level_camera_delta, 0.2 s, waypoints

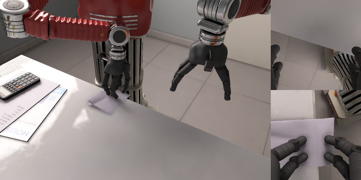R -69 608 743, -6 99 -11, 54 13 83, 31, tips 18 -24 146, 18 23 146, -18 23 146, -18 -24 146. L 188 430 544, 0 100 0, -97 0 25, 126, tips 18 74 147, 18 -74 147, -18 -74 147, -18 74 147. Camera 620, 1 63 78, 100 -1 0

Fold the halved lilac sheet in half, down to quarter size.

R500506500485500510499t500500501i500500500m500500500r500500500 L500501500t500500499i500500500m500500500r500500500
